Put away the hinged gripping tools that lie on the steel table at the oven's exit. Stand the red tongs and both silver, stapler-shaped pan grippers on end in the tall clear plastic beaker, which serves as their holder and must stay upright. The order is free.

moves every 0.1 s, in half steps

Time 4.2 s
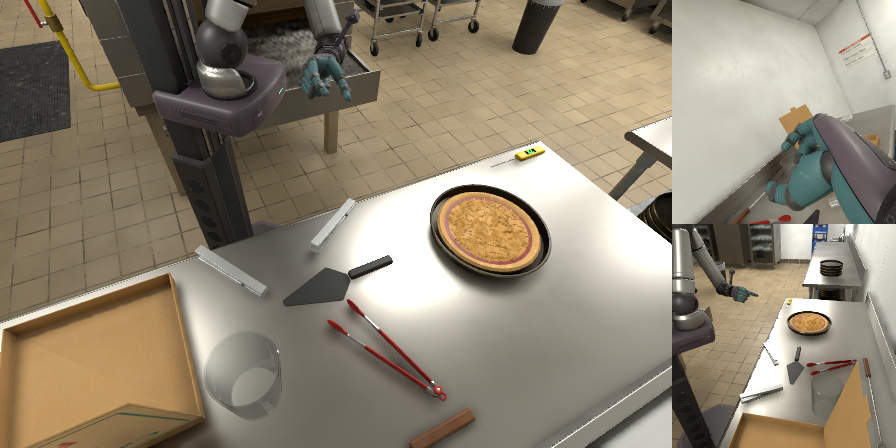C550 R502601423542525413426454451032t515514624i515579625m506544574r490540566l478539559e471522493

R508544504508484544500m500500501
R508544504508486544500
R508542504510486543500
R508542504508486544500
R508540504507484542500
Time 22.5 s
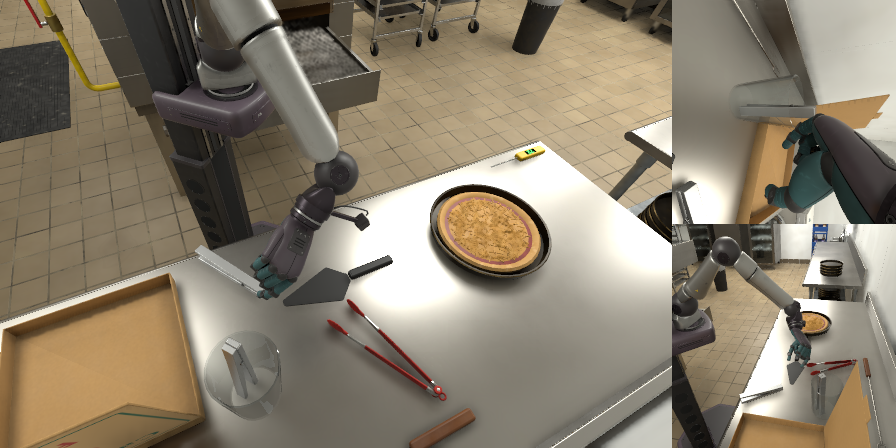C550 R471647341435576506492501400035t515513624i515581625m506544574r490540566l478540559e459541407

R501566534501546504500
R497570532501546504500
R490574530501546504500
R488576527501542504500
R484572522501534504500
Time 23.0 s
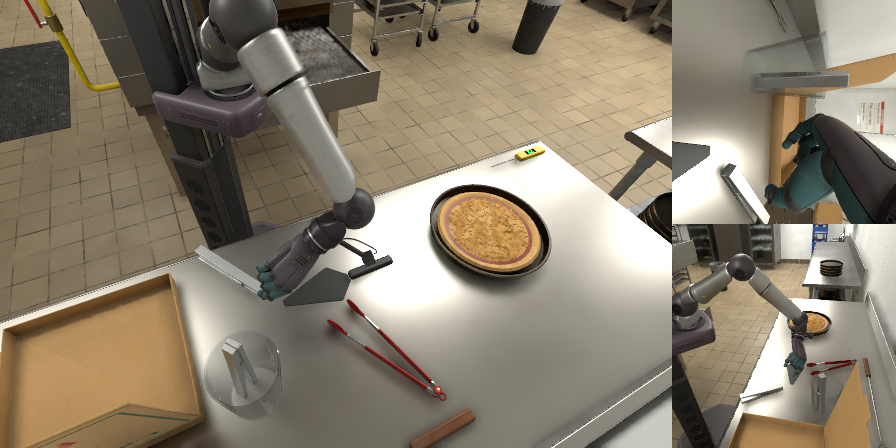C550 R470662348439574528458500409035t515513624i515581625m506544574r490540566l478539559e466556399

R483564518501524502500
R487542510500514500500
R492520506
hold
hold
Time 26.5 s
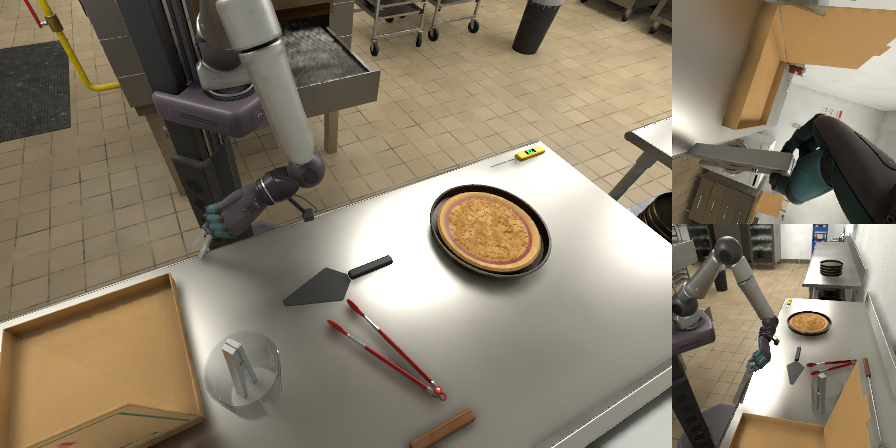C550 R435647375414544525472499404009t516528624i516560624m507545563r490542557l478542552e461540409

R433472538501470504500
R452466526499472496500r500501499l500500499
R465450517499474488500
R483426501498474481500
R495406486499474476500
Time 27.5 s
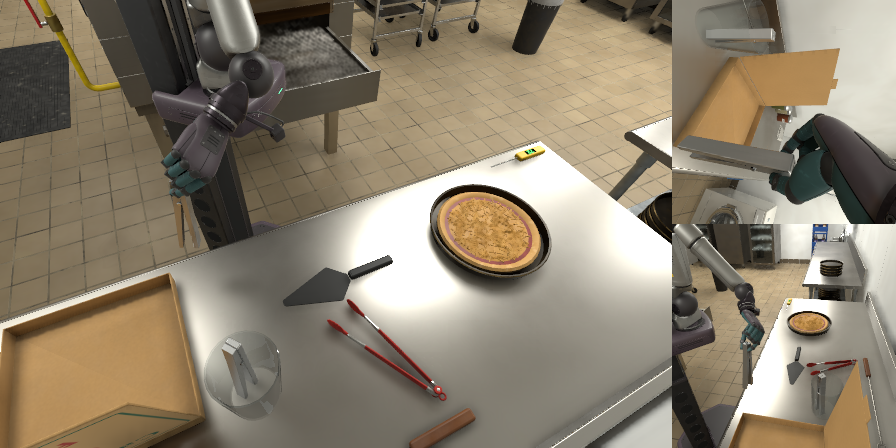C550 R432612367424565491512500401009t516528624i516560624m507545563r490543556l478542551e439513452

R535388431500476490500
R539400423501476494500
R545410413500476497500
R550424404500476500500
R555436398500478500500
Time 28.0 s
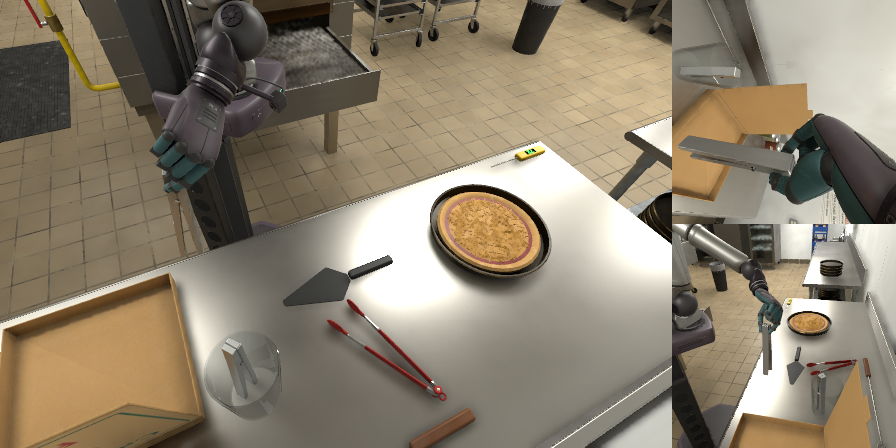C550 R442592348429567478529500404009t516528624i516560624m507545563r490543556l478542551e437512457

R559450392500480500500e505514431
R559460390500482500500t500514496i502489497
R561472388500484500500
R562480387497486500500
R564488386497488500500
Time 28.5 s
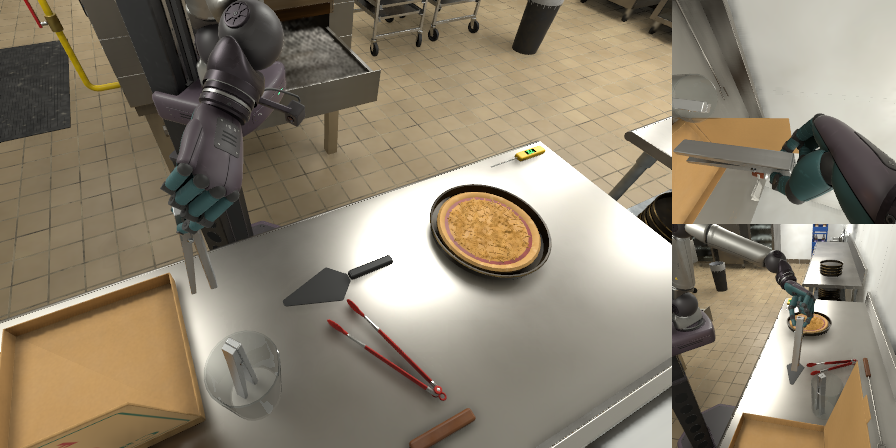C550 R454585325432568471540500408009t515529624i516561625m507545563r490543556l478542551e440516440

R565492388497490500500
R560498394
R556502405
R545502423
R535500443
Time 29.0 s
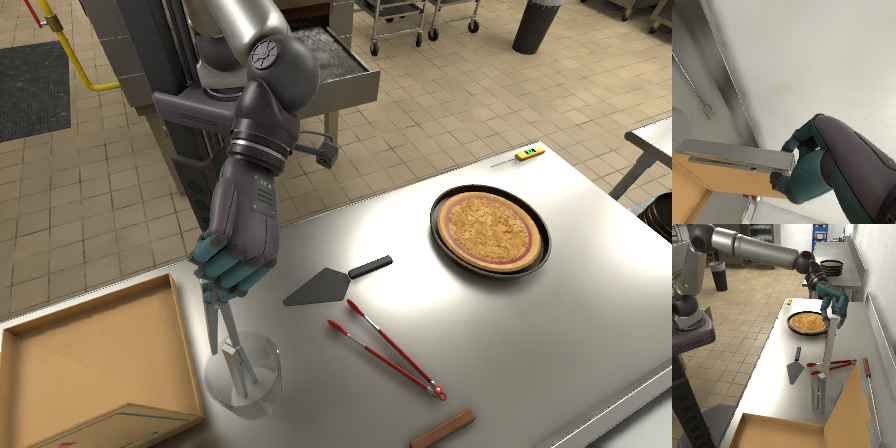C550 R467585302434568468544500410009t515529624i516561625m507545563r490543556l478542551e446528419

R522498463
R513498478500498500500
R507498490
hold
hold
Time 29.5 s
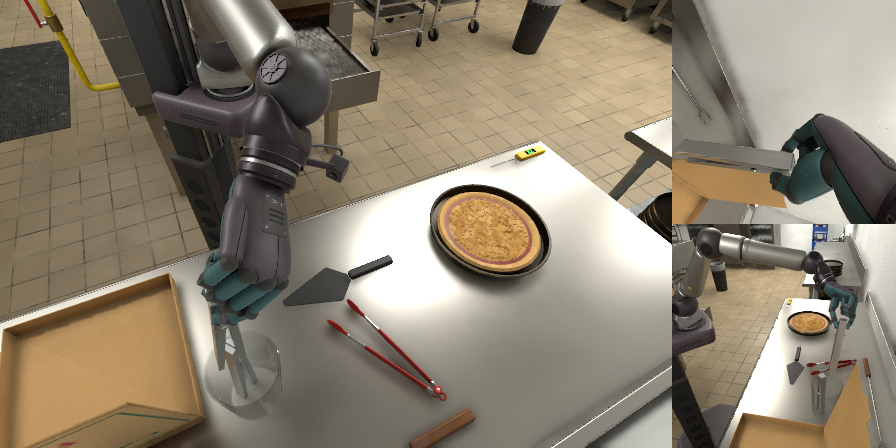C550 R471585296434568468544500410009t515529624i516561625m507545563r490543556l478542551e448532413

hold
R500502503498496494500t502513497
R500508503499492488500
R498518504499490486500
R496528505499488486500
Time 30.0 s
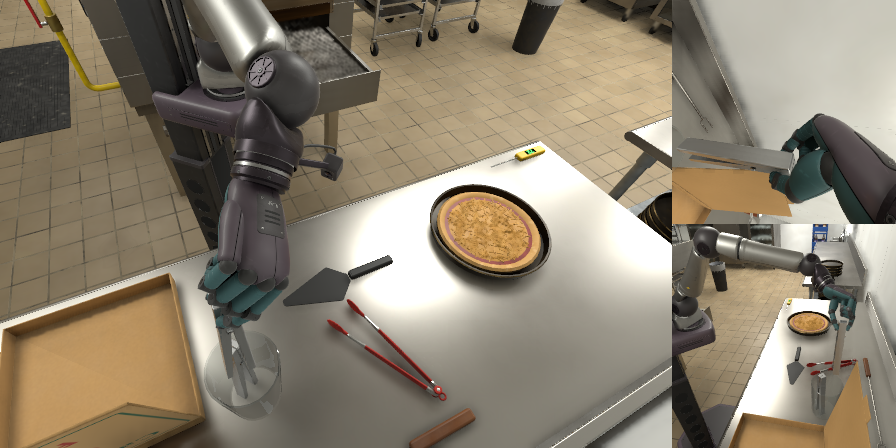C550 R471588296440571464548497412009t516529624i516561625m507545563r490543556l478542551e446531414

R496538505
R498544504
R498548504500500497500
R498550504
R498550504
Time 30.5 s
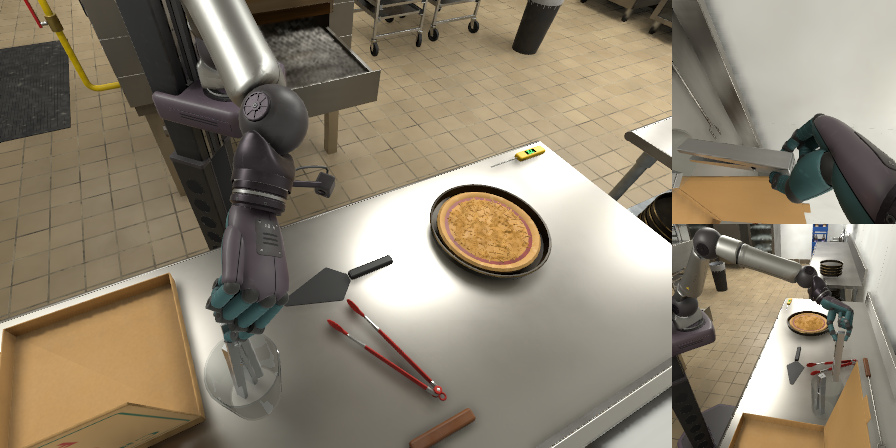C550 R471597296443573463550495414009t516529624i516561625m507545563r490543556l478542551e445532413

R498552504
R496562505
R499574506
R499590506
R500602503
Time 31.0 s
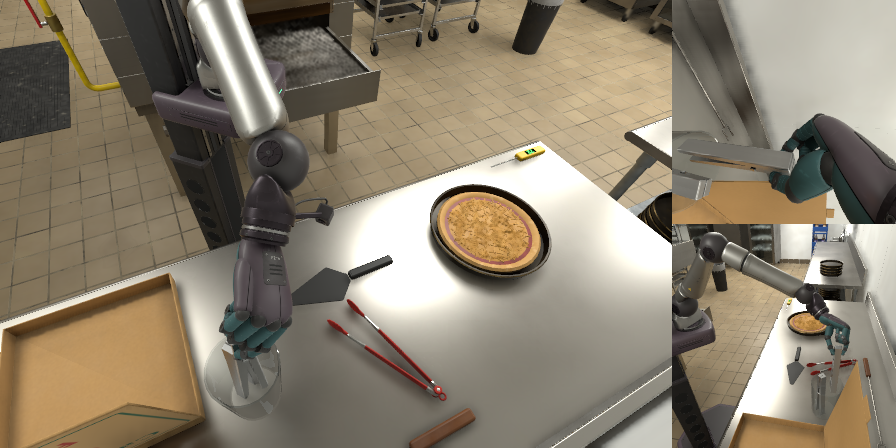C550 R471615296443573463550495413009t516529624i516561625m507545563r490543556l478542551e448535410

R500608503e539536473
R500606503
R499594506
R498578504
R498558504
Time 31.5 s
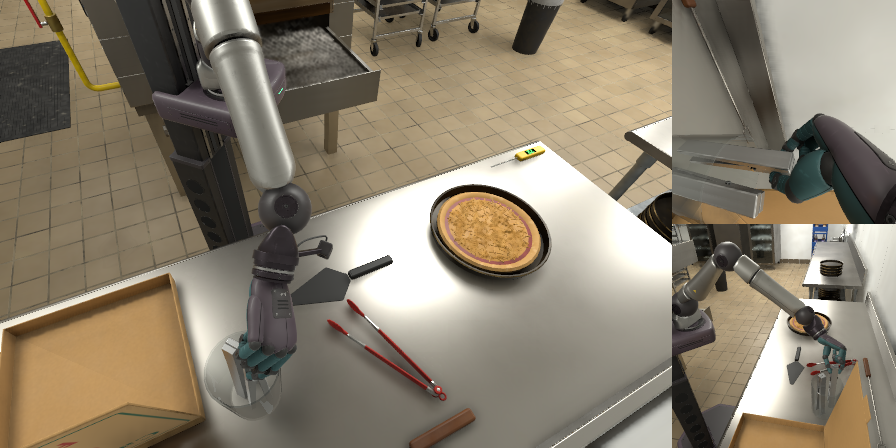C550 R471636297443573463550495413009t516529624i516561625m507545563r490543556l478542551e455543404

R497542502
R500528503
R500518503
R500510503
hold
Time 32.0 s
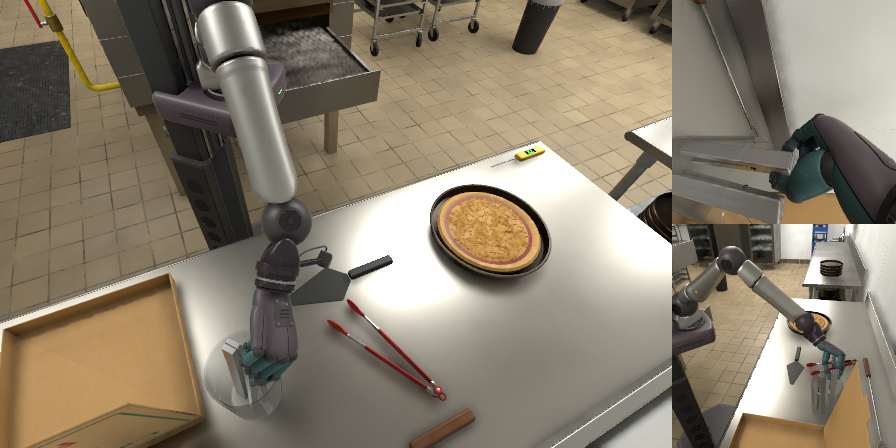C550 R471642297443573463550495414009t516529624i516561625m507545563r490543556l478542551e458547402

hold
R498496504
hold
Rt500509497i501491497
Rt500503499i500497499
Rt500499500i500501500
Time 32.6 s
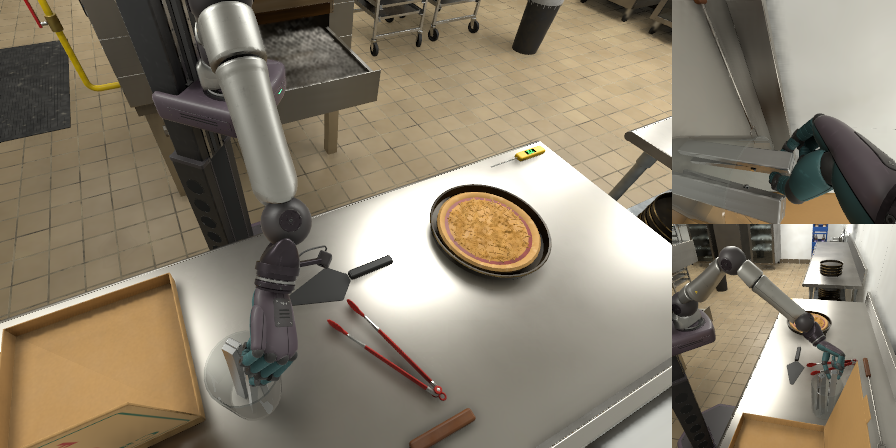C550 R471642297443573463550495414010t516528624i516562625m507545563r490543556l478542551e458547402

Rt500497500i500503500
Rt500495500i500505500
Rt500491500i500511500m500499505r500498504l501498504
Rt499494500i499509500m500499506r500499504l500499503
Rt499497500m500500506r500498507l501498506
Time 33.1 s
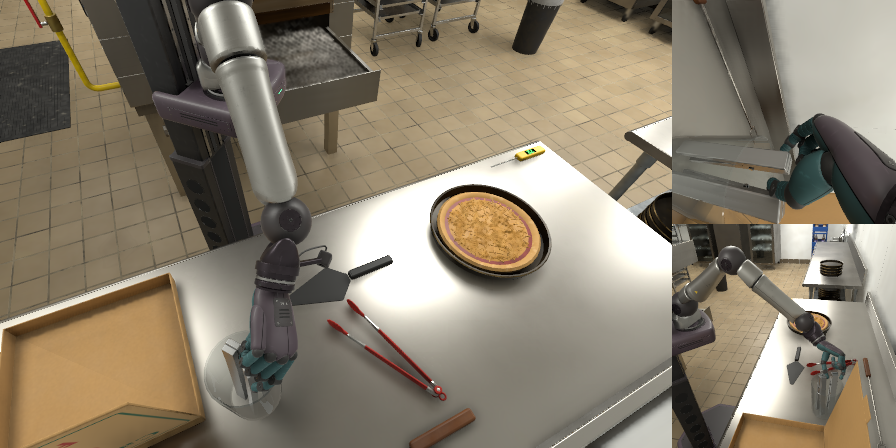C550 R471642297443573463550495414023t515520624i515573625m507544567r490541559l478540554e458547402

Rm499500506l500499503
R500488503m499500505r500500504l500500503
R502476506m500499504r500500502l500500502
R505462506m500500502r500500502
R507452510
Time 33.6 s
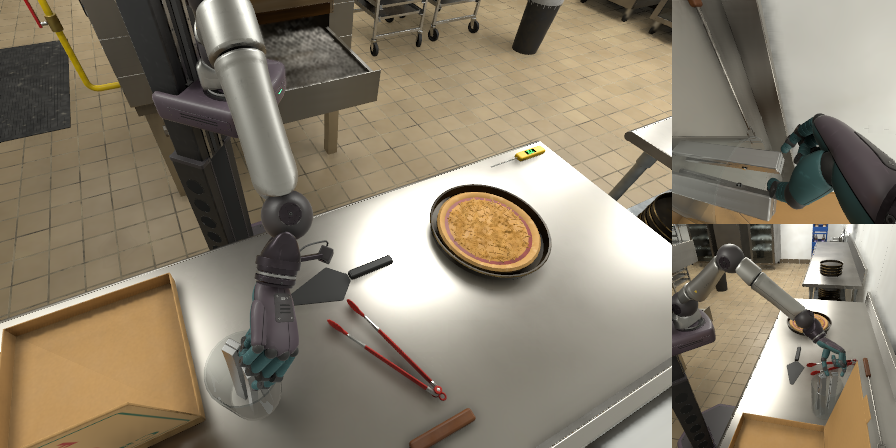C550 R472639297443573463550495414023t515520624i515574625m506543573r490541565l478540558e457545403

R510440510m500500501r500500502l501500501
R512428513r500500501
R512428513l501500501
R511434512
R506456508
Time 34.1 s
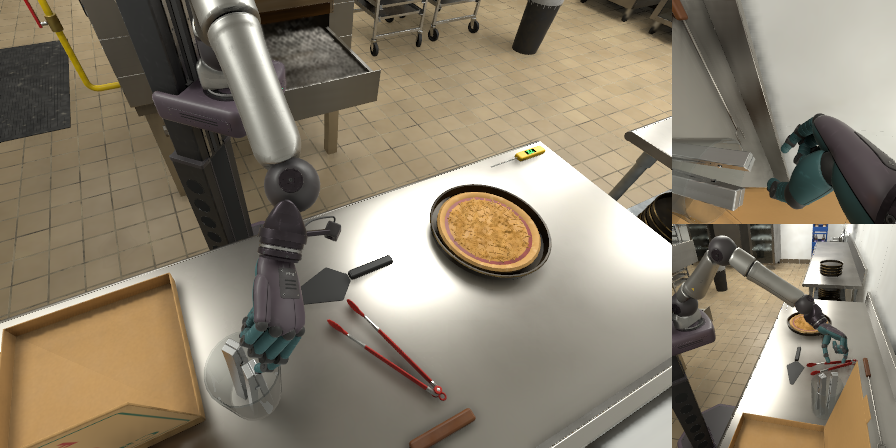C550 R475624299443573463550495414023t515520624i515574625m506543574r490540566l479539559e454539408

hold
hold
R500498503
hold
hold
Rt500497501i500504501m500500504
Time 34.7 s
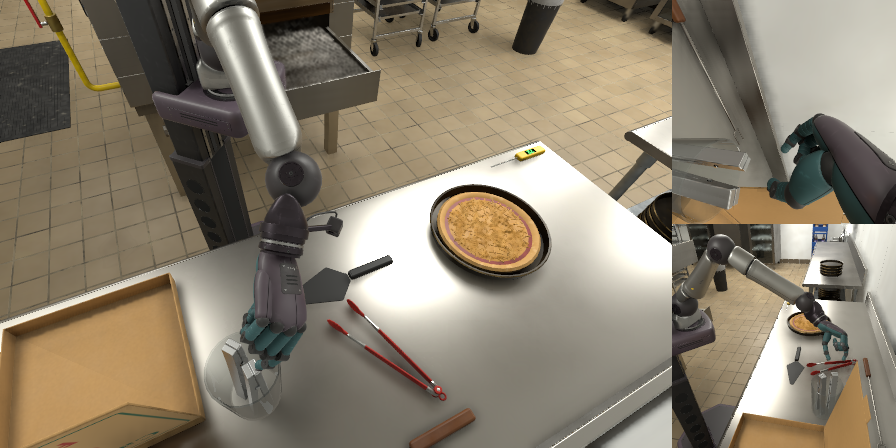C550 R475622299443574463550495414023t515520624i515574625m506543574r490540566l479539559e454538409

Rt500487502i501515502m499505523
Rt500476501i504521501m498528544
Rt500473498i507523499m498551545
Rt500480497i506517498m500552527
Ri505511497m502538507
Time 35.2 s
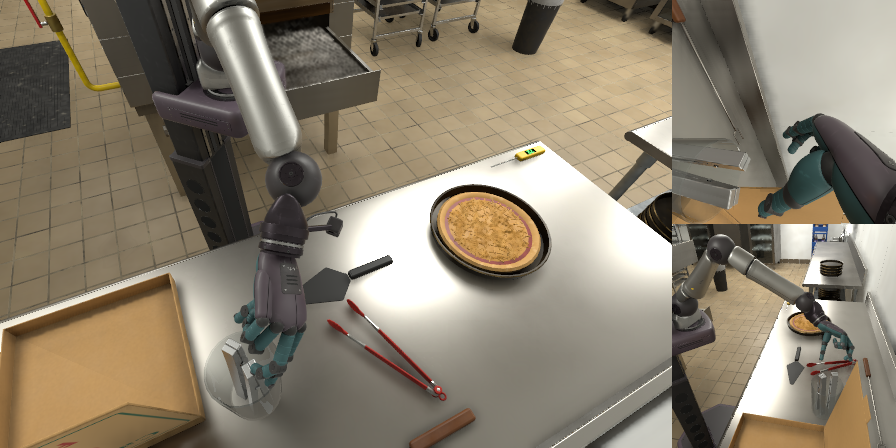C550 R475623299443573463550495414088t515492624i521601626m504588626r490540566l479539559e454538409

Rm502519500
hold
R499496506t500504501i501499500m501498500
R503490518500504493500t500508502i501500500m500497500
R511482534499508486500t500504501i500500499m500496500
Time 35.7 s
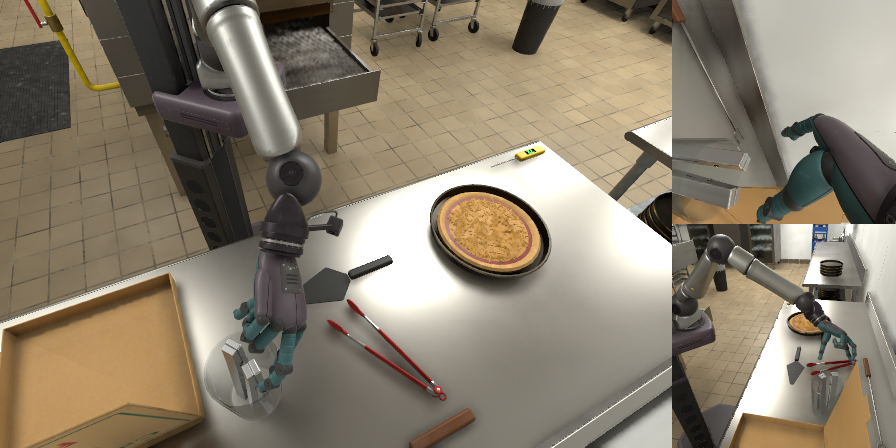C550 R475622300444574463549494413095t515491624i524599626m506603626r490540566l479539559e454537409

R519476551497514477500t500506501m500499500
R524472562497518470500t500509502i500499500m500497500r500500497l500500498
R525476566496520465500t500498500i501506498m500499500r500499500l500499500
R525482569497522462500r500500501l500500501
R524490567498522461500
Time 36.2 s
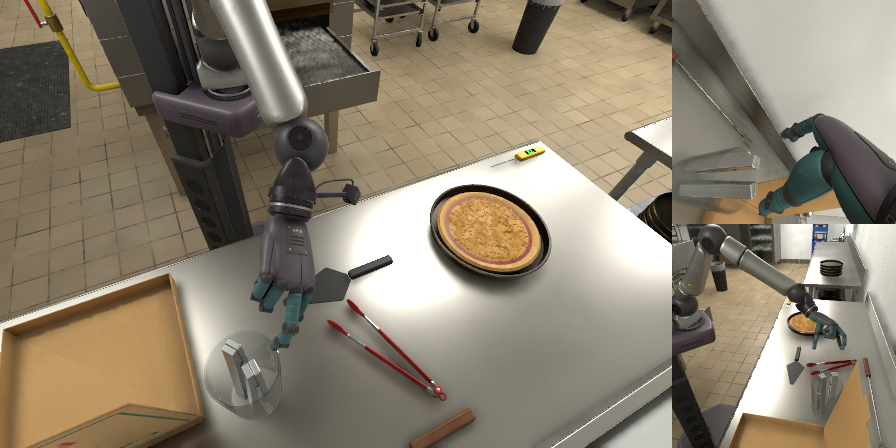C550 R481618312457584468535483408090t515494625i524598627m506601626r490540566l479539559e453530418

R522498566498522461500
R523506563498522461500
R520512560498524461500
R518520557498524461500
R516526553498522461500
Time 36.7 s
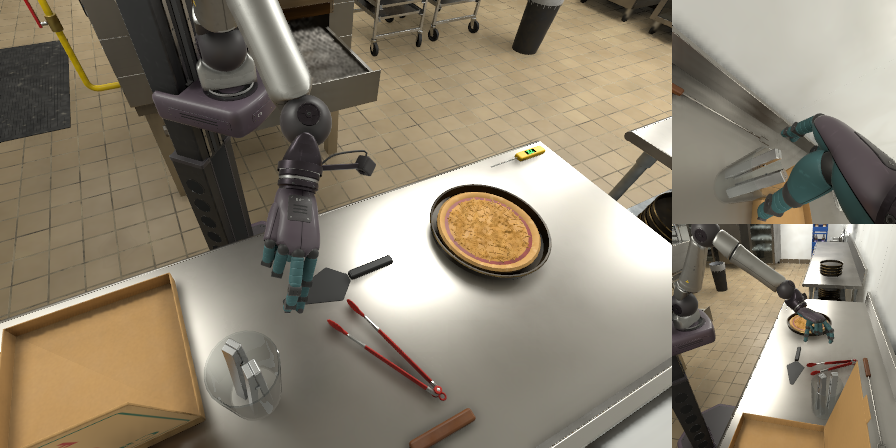C550 R487620326478593472513474404093t515492624i524599626m506601626r490540567l479539560e453525426

R515534549498522461500
R515538546498522461500
R511544542498524461500
R510546540497522462500
R508550537497522462500
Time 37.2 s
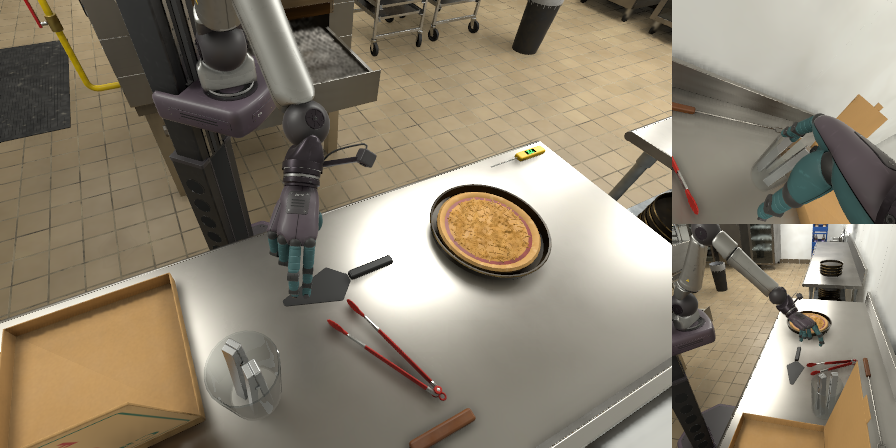C550 R491628334499596472491472404093t515492624i524599626m506601626r490540567l479539560e455524428

R508552534498522461500
R510554533498524461500
R509556531498524461500
R507558530498524461500
R509558528498522461500
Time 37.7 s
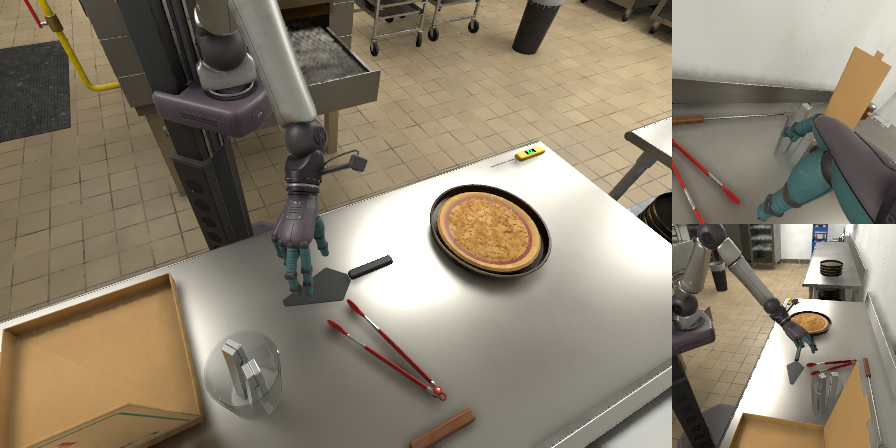C550 R494641342523592468465477409093t515492624i524599626m506601626r490540567l479539560e457528422

R511562524497522460500
R513564523495522461500
R513568520497524460500
R515570516498522461500
R514574512498522461500
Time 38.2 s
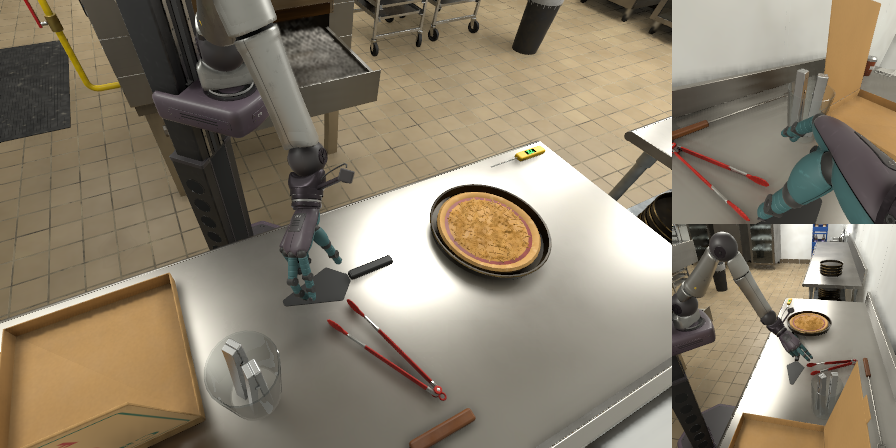C550 R498655346543581461445489417093t515492624i524599626m506601626r490540567l479539560e459538410

R515576506496520465500
R516572501498516471500
R515562496499512478500
R508540497
hold
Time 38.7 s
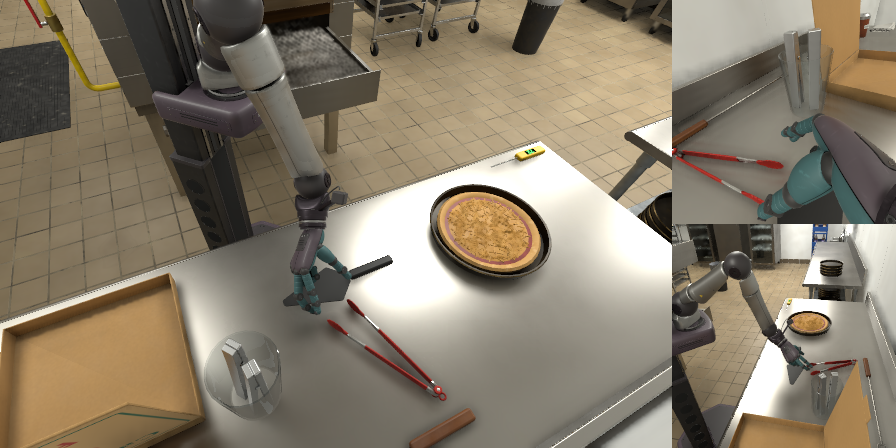C550 R502669346553571454435500424093t515492624i524599626m506601626r490540567l479539560e461553399

hold
R498498501
hold
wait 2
R498498501
R499498498
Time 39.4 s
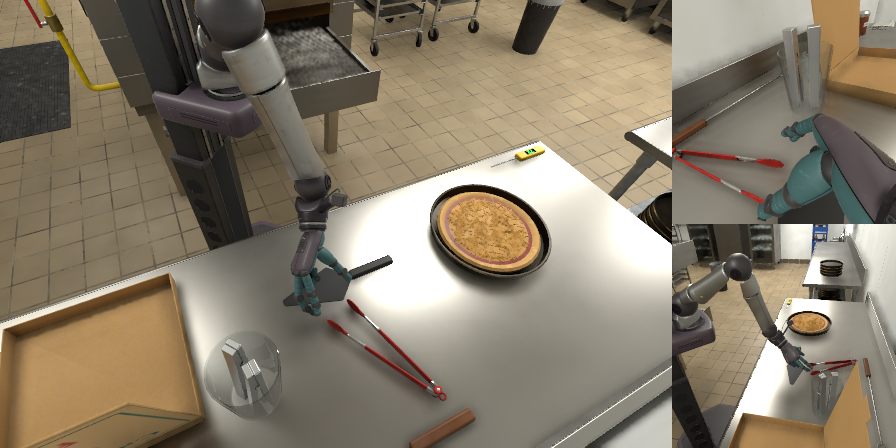C550 R502670346553571454434500424093t515492624i524600626m506601626r490540567l479539560e461553399

hold
hold
hold
R509516496t500505500i500500499m500496500e504520489
R519532488i500500499e512538483
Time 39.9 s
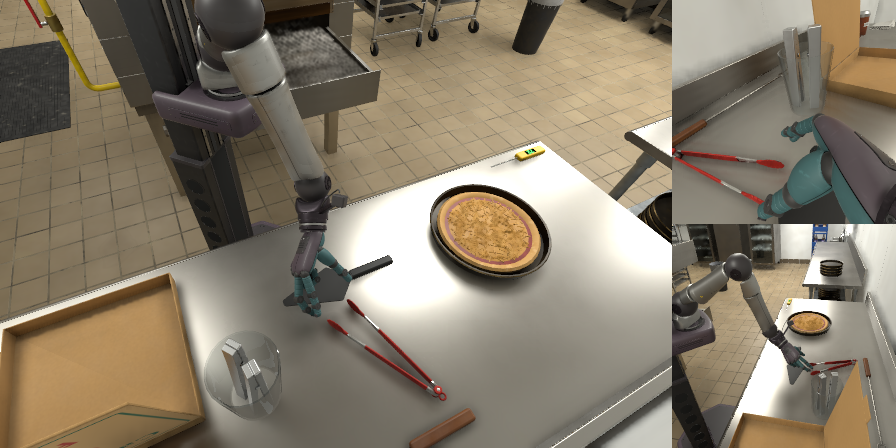C550 R502670345553571454434500424091t515493625i524599626m506600626r490540567l479539560e461554398

R528548481500502500500m500496500e520554477
R530552480t500504500m500496500
R528550481t500504500i500504498m500496500
R523544485t500505500i500504498m500496500
R517534489499500498500t500504500i500508498m500495500
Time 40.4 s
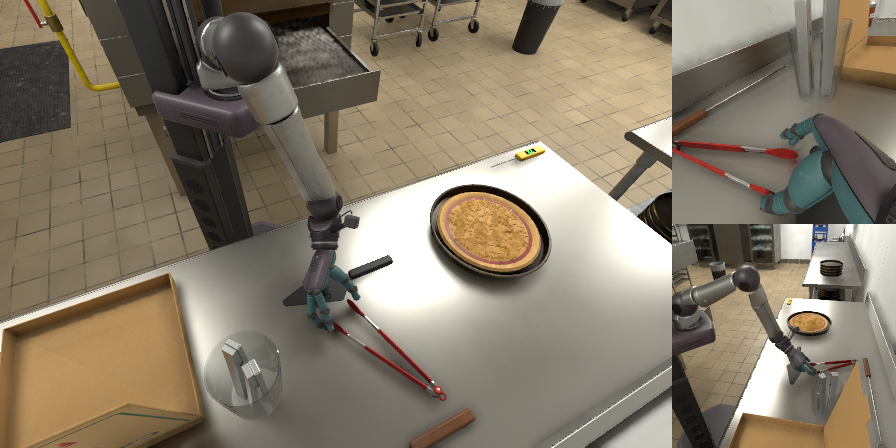C550 R509681340553571454434500425078t515501625i523595627m506594626r490540567l479539560e466566394

R511524494t500504500m500495500
R505512496t500504500m500495500
Rt500504500i500503499m500495500
Rt500504500m500495500
Rt500499500m500495500
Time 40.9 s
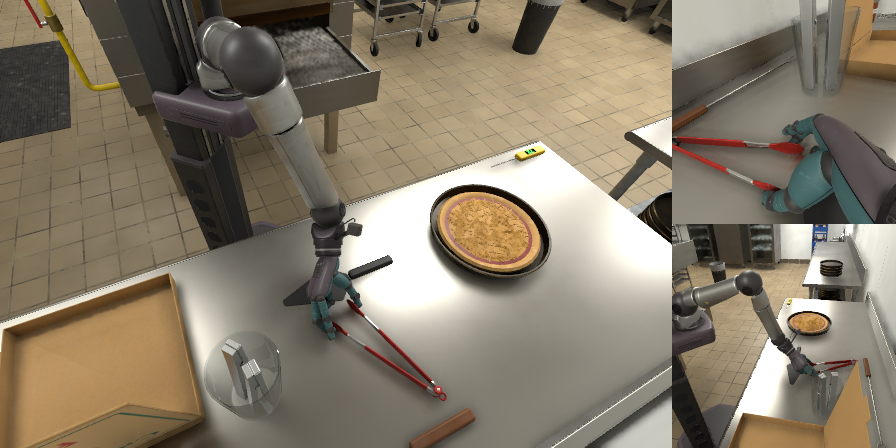C550 R510685339553571453434500425075t515505624i523603625m506587626r490540567l479539560e467569393

Rt501514500i500494502m500494499r500500498l500500499
Rt502530496i500486503m500487497r500500497l500500497
Rt503542491i499480503m500482495l501500497
Rt502530493m500484496r500500497
Rt501521493i499485497m499479495r500500497l501501498
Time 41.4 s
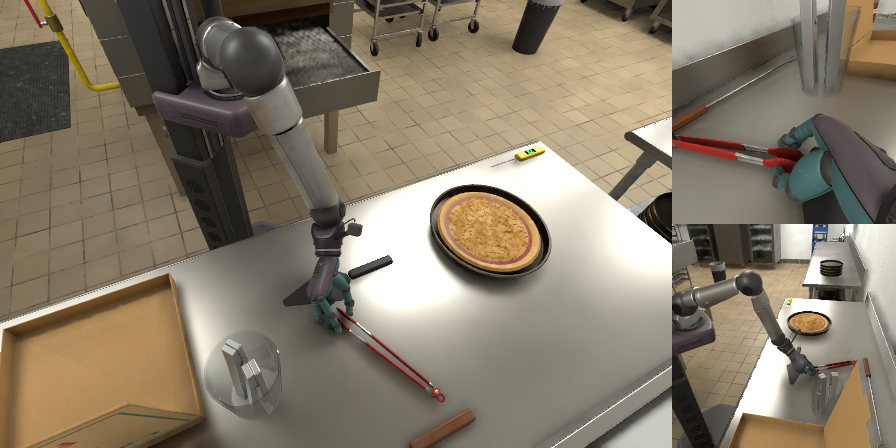C550 R510685339553571453434500425027t517536620i523582629m506573623r490540564l479539557e467569393

Ri500490495m500482495l501500498
R494490495502496503500t500508497i500491495m500485496r500500497l500500498
R489480486505492506500t500514496i500487494m500482496l500500498
R481464472510484513500t499508499i500494498m499486498r500500497l500500498
R475452461512478516500t498504500i501499499m499489498l500501498
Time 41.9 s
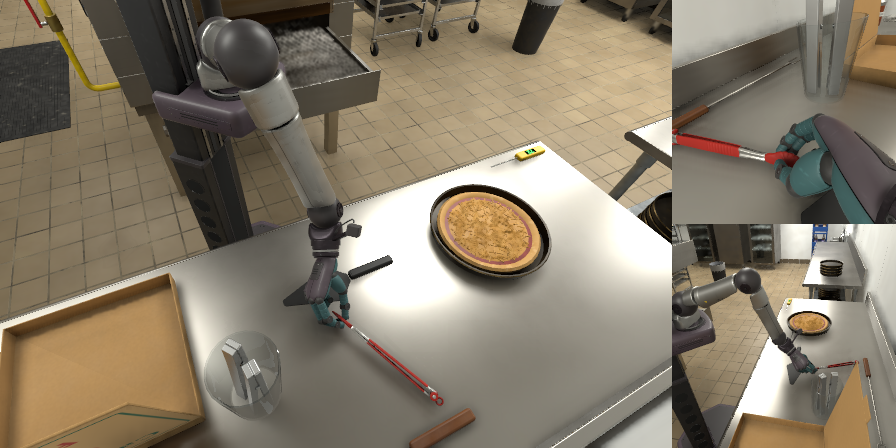C550 R509682337553574458437500422002t517544620i522564623m507557623r490540560l479540554e465566394

R473440448514472522500t498509496m498489495r500501497l500501498
R474434439515470526500t499514494i500498500m499488494l500501498
R479430436515468529500t500518492i499495499m499487493
R483432438513468530500t500520490i499492498m500485492r500501499l500501499
R491442449509472526500t501521489i499491497m500484491
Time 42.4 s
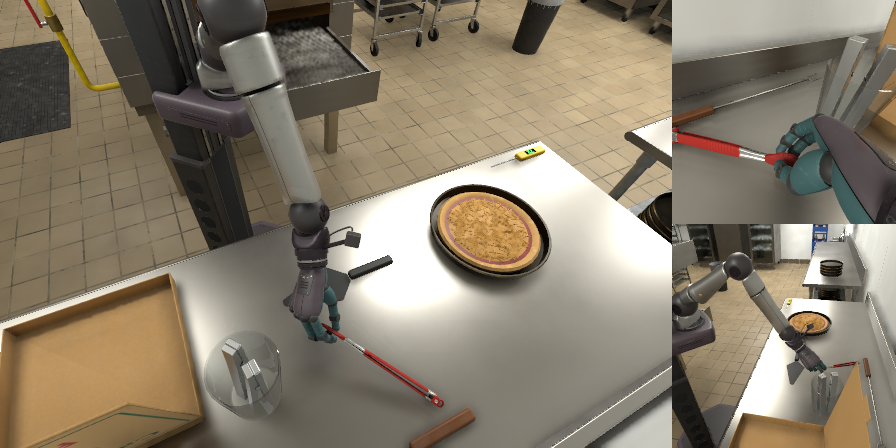C550 R503670325544587477456499410002t517544621i522565624m505557624r490541557l478541551e463552400

R497454462507478520500t501523488i499488496m500480490r499502499
R498466471505482516500t499524488
R499468473505484516500i499491497
R503464470501482517500
R511454469499480518500
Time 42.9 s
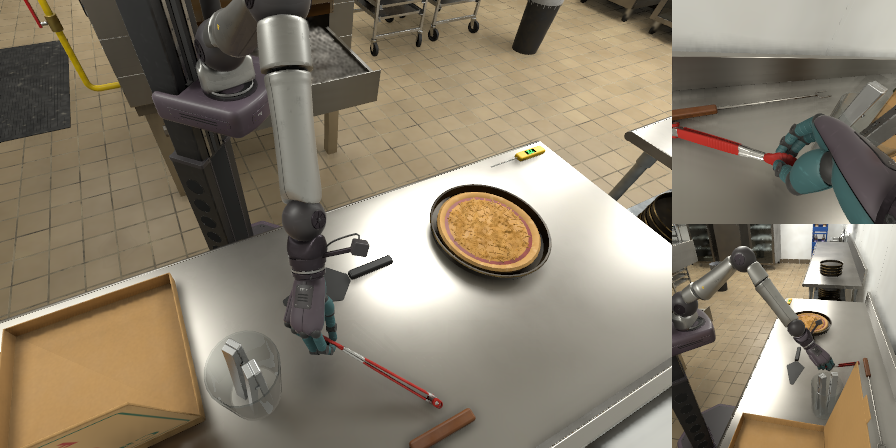C550 R502664318535593488469499405001t518544621i522563623m507556625r490543556l478542551e482552411

R512450466497480520500
R510452467499478526500
R512448463499474528500
R518446464497470532500
R525446466494468532500
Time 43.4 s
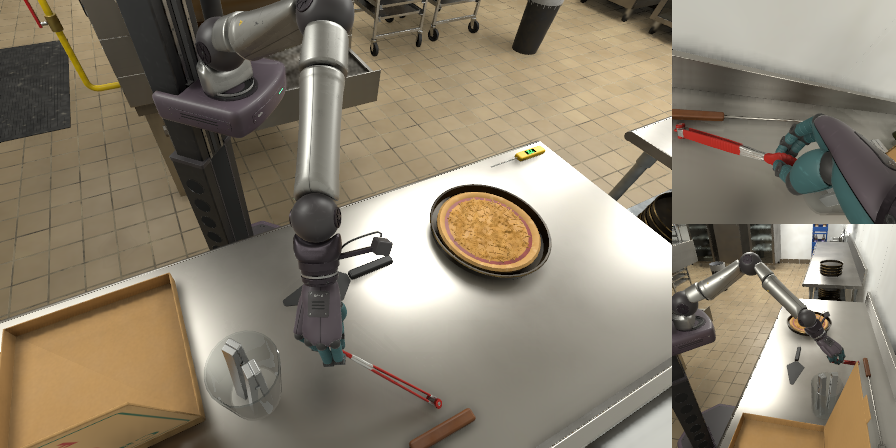C550 R506652309518598492490494401001t518544622i522563623m507556625r490543556l478542551e497561419

R529448473491468532500t497524487
R533452480489468531500
R535454486489466531500
R537456492486466531500
R536460498485466529500
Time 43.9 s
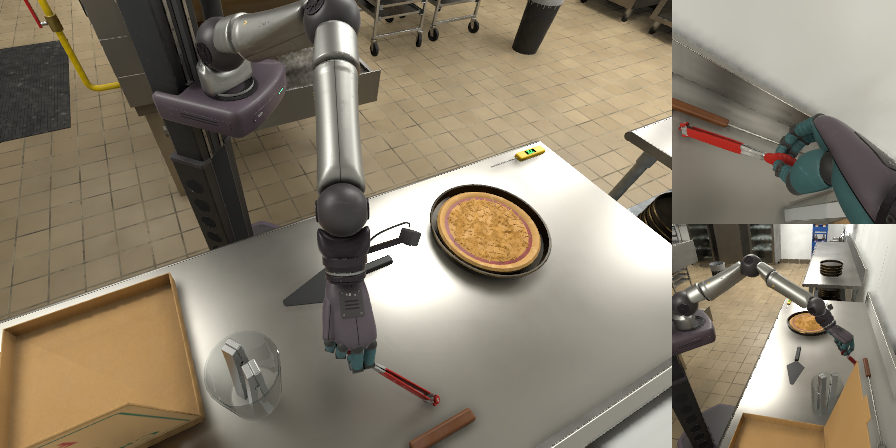C550 R512642304496599487518488402001t518544622i522563623m507555625r490543556l478542551e499564421

R537464502483466528500
R538466507485464527500t496524487m498481488
R537470509485464527500
R534474512485464524500
R534476515485462524500
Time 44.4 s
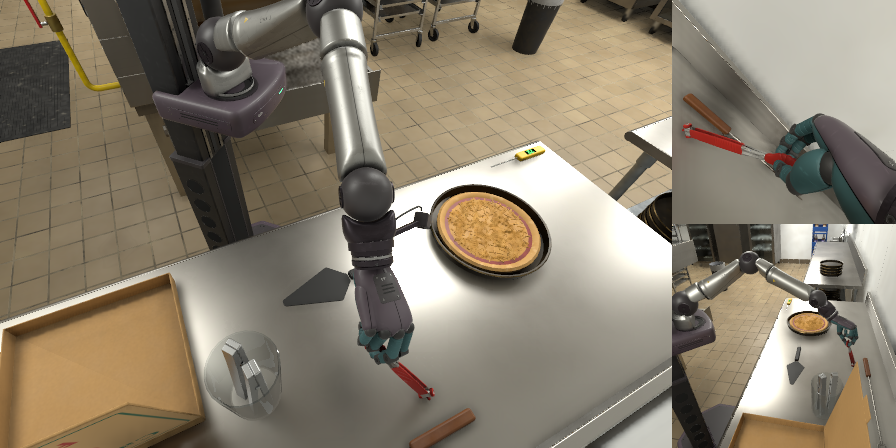C550 R520635305481594472546483413001t517544622i522563623m506555624r490543556l478542551e500561424

R534478515486460521500
R534478515486460521500t495524488
R531472514487460520500
R529462515489458518500
R523446517489458516500
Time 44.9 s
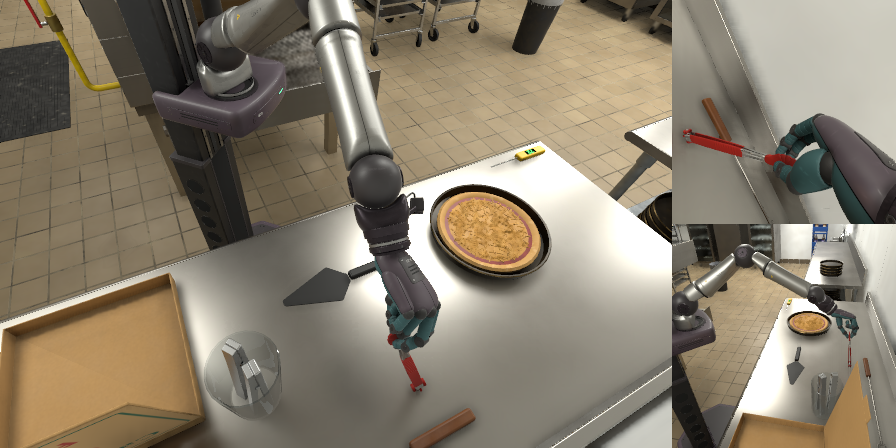C550 R527631307477588458570485430001t516543622i522563623m506555624r490543556l478542551e494552424

R515428516489458516500e437440493
R503408518488456514500e426434496
R492392516490456513500e418432497
R481378515491456512500
R475370514491456512500
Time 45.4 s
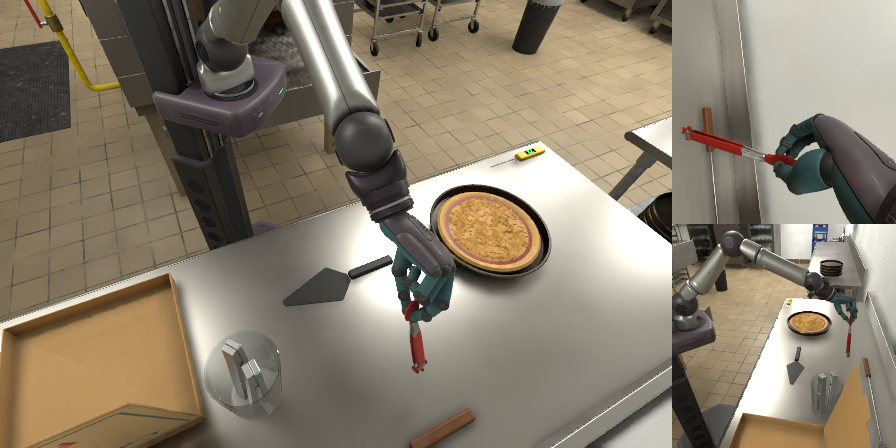C550 R529610309485581444591490461001t516543622i522562623m506555624r490543556l478542551e477537423

R467366513490456510500
R460368513490458510500
R443376511492460509500
R425386507492462509500
R404404503492466509500t495525487i500492497
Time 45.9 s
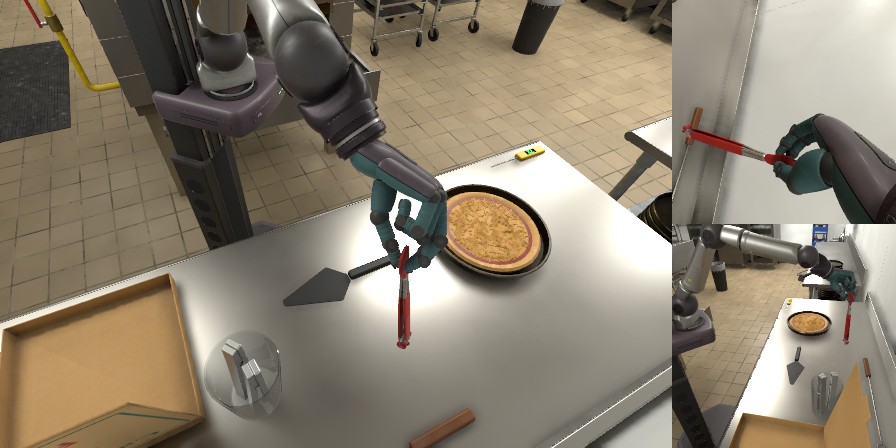C550 R519583311498576435600496492001t516543622i522562623m506555624r490543556l478542551e459527424

R387422500492470509500
R375444497493474508500e440486503
R370460494495478506500e444490500
R368476492495482506500e450494498
R372488490495488506500
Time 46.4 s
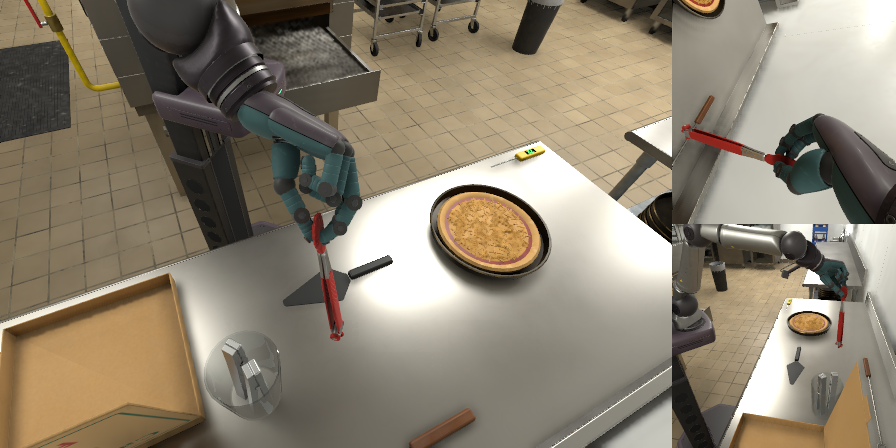C550 R494570310506572431599502511001t516543622i522562623m506555624r490543556l478542551e445523425

R383496491495494504500
R400500491497498502500
R431500495
R463500498498500501500t494525487
hold
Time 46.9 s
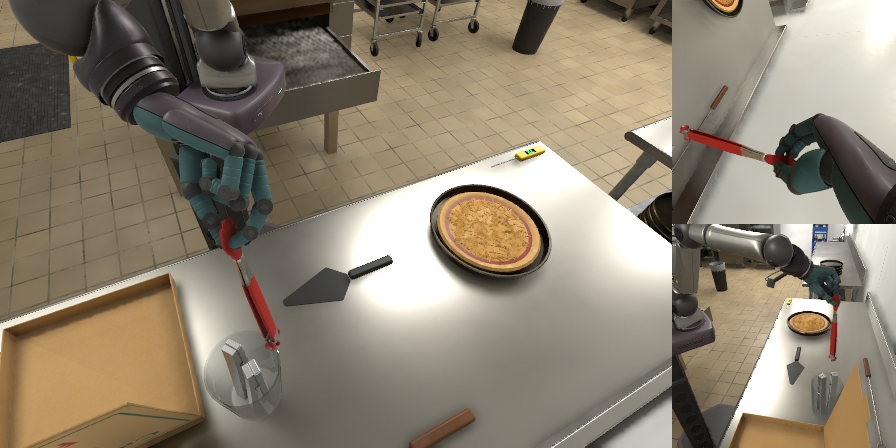C550 R474570307507571430599504514001t516542622i523562623m506555624r490543556l478542551e438523425

hold
hold
hold
hold
R499498506
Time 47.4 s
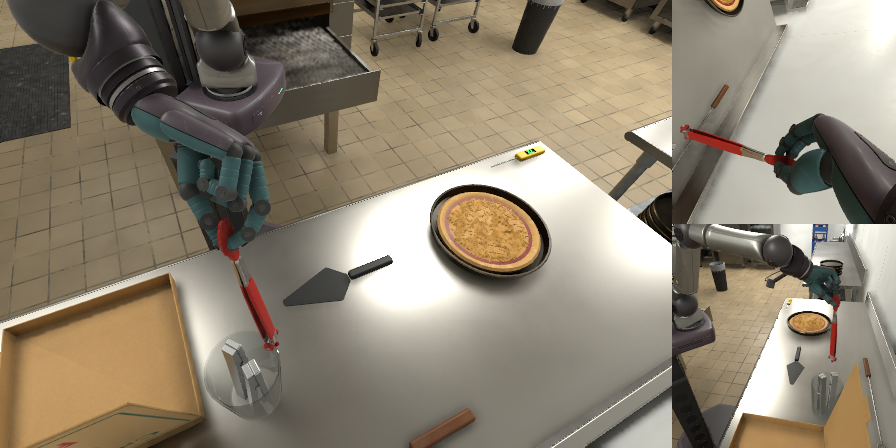C550 R474570307507571430599505514001t515542623i522562623m506555624r490543556l478542551e438523425

hold
hold
hold
R494500505502494503500
R488506504502488506500
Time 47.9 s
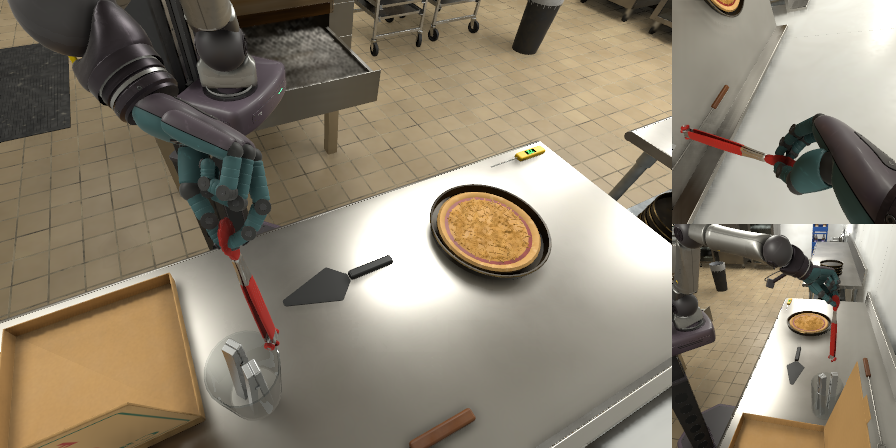C550 R474570307507571430599505514001t515542623i522562623m506555624r490543556l478542551e438523425

R484512502504480509500
R487516500506474511500
R493526500504476509500
R494538499504484505500
R493544498501492502500
